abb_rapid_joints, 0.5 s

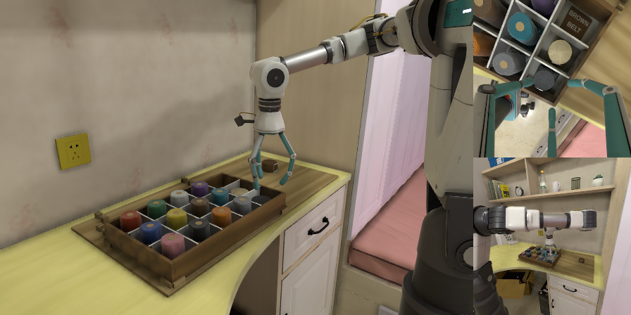R joints 67 84 -84 115 -100 75 -34, 365 -377 103, 0 0 -100, -40 -92 0, 74, tips 0 -48 200, 36 21 200, -36 20 199. Torso joints 392. Base. Camera 199 515 494, 26 -91 -34, -96 -28 0
MoveAbsJ [67.3,84.2,-84.3,115.0,-100.3,74.8,-34.2], vmax, fine, tool0;
g_MoveTo 74.2;
Set_thumb [0.0,-47.9,200.0];
Set_index [35.8,20.8,199.7];
Set_middle [-35.7,20.5,199.0];
Set_torso [392.1];
Set_base [0.0,0.0,0.0];

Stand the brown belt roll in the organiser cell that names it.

MoveAbsJ [65.4,89.7,-83.2,103.2,-94.9,71.6,-51.9], vmax, fine, tool0;
g_MoveTo 111.1;
Set_thumb [0.0,-62.8,200.0];
Set_index [52.8,30.6,199.5];
Set_middle [-52.6,30.6,199.3];
Set_base [-0.2,0.0,0.0];
